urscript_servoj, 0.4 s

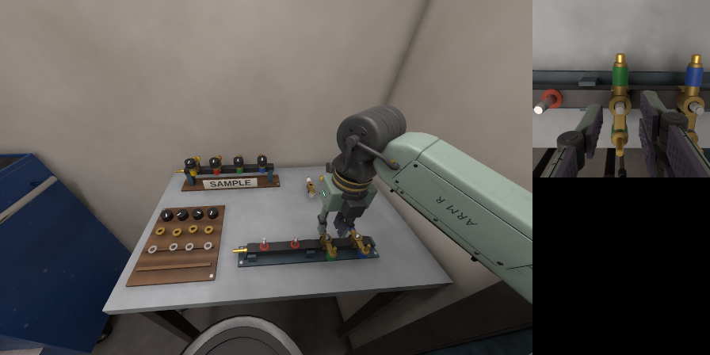R joints 119 103 -59 129 -61 103 30, 429 -249 106, 3 -2 -100, -22 -97 2, 33. Torso joints 587. Base. Camera 237 -26 468, 73 -23 -64, -30 -95 0
servoj([2.0777, 1.8011, -1.0345, 2.2521, -1.0706, 1.7969, 0.5244])
rq_move(185)
set_torso([0.587])
set_base([0.000, 0.000, 0.0000])

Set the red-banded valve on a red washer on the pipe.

servoj([2.0374, 1.8887, -1.1307, 2.1039, -1.1005, 1.7525, 0.4548])
rq_move(175)
